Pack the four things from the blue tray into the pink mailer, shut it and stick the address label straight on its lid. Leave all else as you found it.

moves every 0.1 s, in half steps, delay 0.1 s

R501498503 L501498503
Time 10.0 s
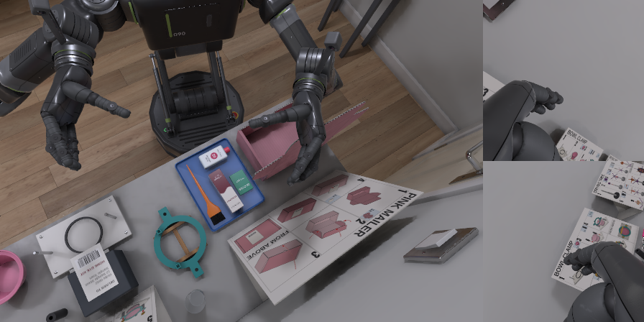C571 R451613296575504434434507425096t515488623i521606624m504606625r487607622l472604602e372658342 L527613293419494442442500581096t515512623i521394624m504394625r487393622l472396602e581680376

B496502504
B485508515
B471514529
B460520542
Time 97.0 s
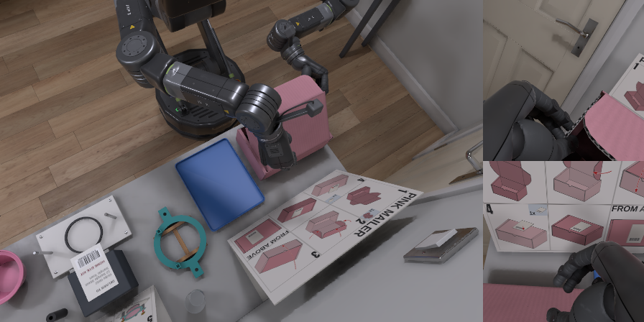C571 R549668316535581547523541412026t515526625i524567625m506567625r490541566l478539560e459639355 L573681360502536407401515504002t518461624i521441627m504446626r488450621l473449609e604679458

R530528538502498504500e522506507
R513520532 Lt498491498i499507498
R505512522
R501506513
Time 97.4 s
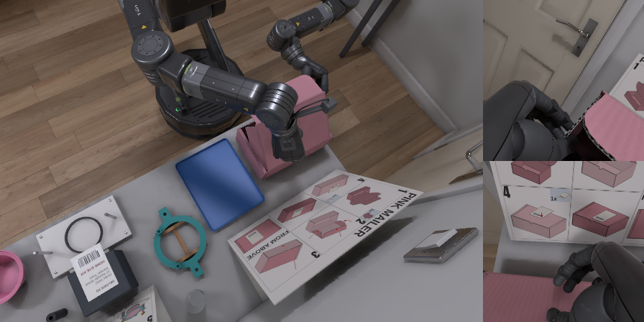C571 R555673323531581549523544413026t515526625i524567625m506567625r490541566l478539560e466640357 L573681360502536407401515504002t518460624i521441627m504446626r488450621l473449609e604679458

hold
hold
R499498502
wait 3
R497498501
R496498500
hold
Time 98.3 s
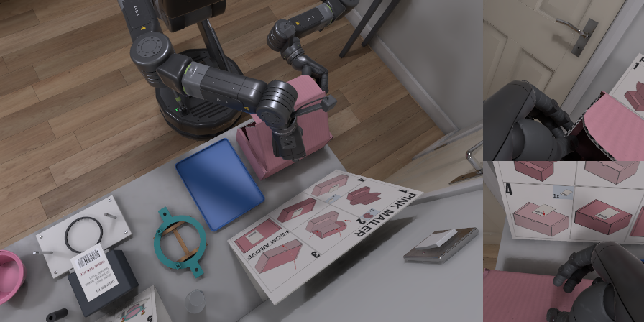C571 R556674324531581549523544413026t515526625i524567625m506567625r490541566l478539560e465641357 L573681360502537407401515504002t518460625i521441627m504446626r488450621l473449609e604679458

hold
hold
R496498502 Lt499493497i500505498m500502499
R493498503500502500500 Lt499498499i500502499m500501499
R491498504500504500500 Lt500501500i500499500m500499500r500499500l500499500
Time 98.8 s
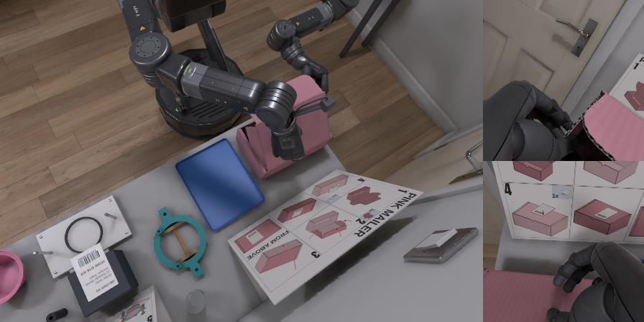C571 R555674324532581549523544413026t515526625i524567625m506567625r490541566l478539560e464641356 L573681360502537407401515504002t518460624i521441627m504446626r488450621l473449609e604679458

R490498505500506500500 L499498502t500501500i500499500m500498500r500498500l500498500
R490496505 L498496506t500502500i500498500m500497500r500497500l500497500
R492496505500504500500 L495492511t500502500i500498500m500497500r500497500l500497500
L491488522t499506500i500495500m500494500r500493500l500494500
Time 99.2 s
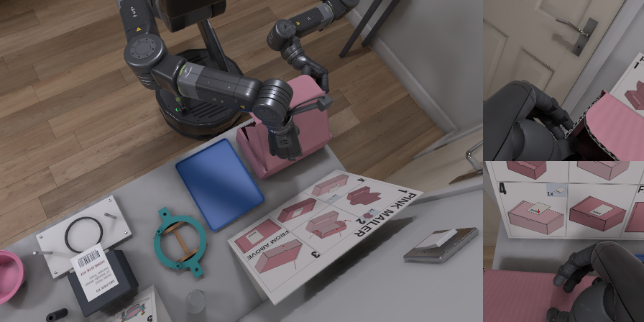C571 R554674324533581548520544412026t515526625i524567625m506567625r490541566l478539560e462641356 L573681360501537407401515505007t518463625i521439627m504443626r488448621l473446609e604679458

L489482533t498511500i500493499m500490500r500492500l500488500
L500480540t498510500m500491500r500487500l500488500e512488522
L515480543t498506500i500497499l500490500e520482536
L525484535
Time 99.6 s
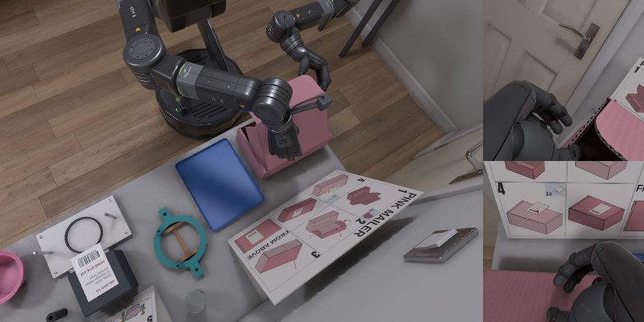C571 R554674324533581548520544412025t515527624i524567625m506567625r490541566l478539560e461641355 L573678367502537407401515504025t516473625i521432626m504434626r488436621l473434609e605678460

L524490525i500501500l499497500
Rt499498500 L515494514i500501500
hold
hold
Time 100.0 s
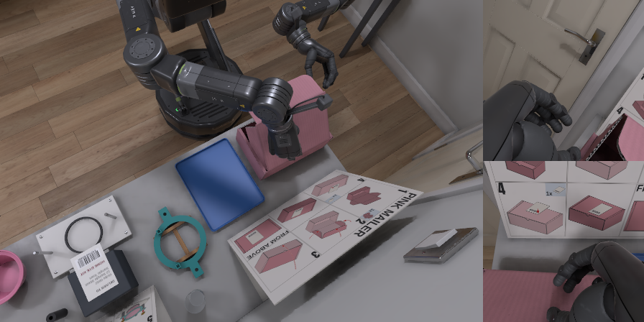C571 R554674324533581548520544412025t515527624i524567625m506567625r490541566l478539560e461641355 L577677372501537407401515505026t515474625i521433626m504433626r488433621l472430609e609676468

Rt499498500
hold
Rt499498500
hold
L498498499
hold
L497498501
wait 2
Rt499498501
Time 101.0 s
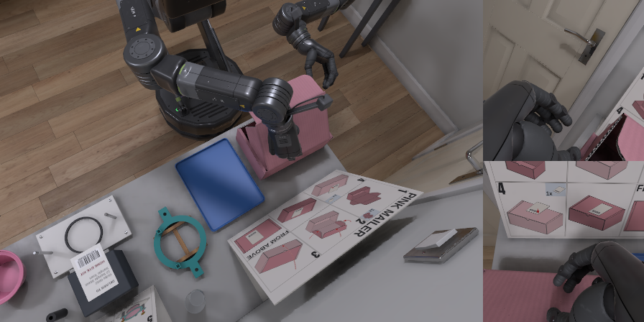C571 R554674324533581548520544412026t515526624i524567625m506567625r490541566l478539560e461641355 L577677371501537407401515505026t515474625i521433626m504433626r488433621l472430609e609676468

Lt504498500i500496500m500499500
Lt527485497i501475500m500488503r499494502l500499500
Lt546466485i503447490m500456502r499482503l497491500
Lt546449469i505438477m500437492r497453497l492474495
Lt521442457i504455476m501432474r496439483l490459485
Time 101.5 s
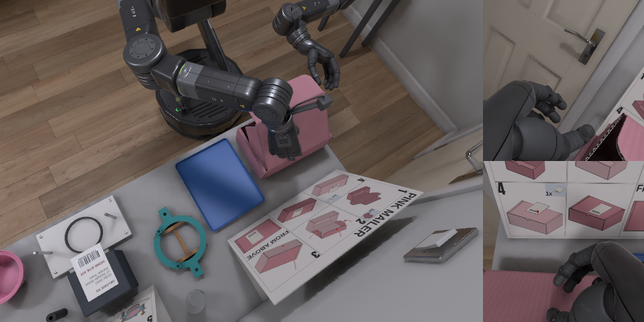C571 R554674324533581548520544412026t515526625i524567625m506567625r490541566l478539560e461641355 L577677371501537407401515505039t553453618i523394622m503404630r487420624l471424609e609676468

Lt495453463i502478483r496446475l491461480
Lt486474479i501491492l495474481
Lt488490494i501494494m500494493r499488489
Rt499498500 Lt494497499r500496495
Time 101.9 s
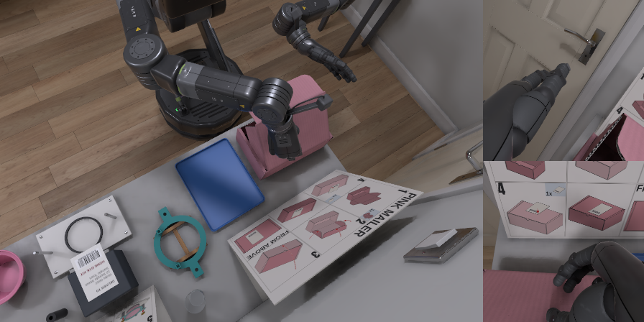C571 R554674324533581548520544412026t515526625i524567625m506567625r490541566l478539560e461641355 L577677371501537407401515505029t559398575i526359600m504349604r482358601l460380589e609676468

L493494500500500496500l500498498
L482490498503504492500m500499500
L467480493507508485500t500499499
L450472490509512478500e492478460
